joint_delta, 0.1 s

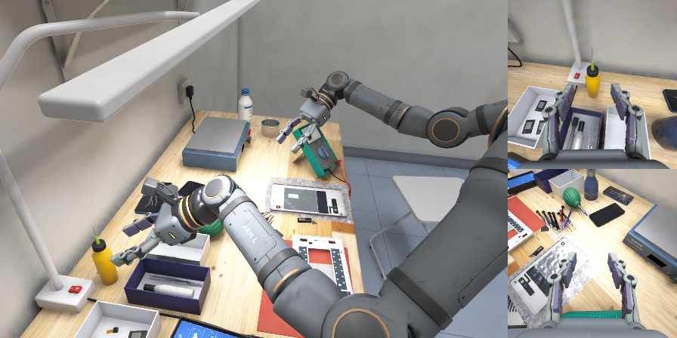R joints 47 -13 51 40 -88 103, 630 79 883, 2 77 -64, 100 -3 0, 56. L joints -5 51 98 -5 -67 74, 519 600 862, 48 71 -52, 83 -56 0, 66. Torso joints 665. Camera 21 672 1344, 66 -51 -55, -59 -81 4

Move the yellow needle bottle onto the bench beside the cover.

R502500495500502498500 L524520487582486465503
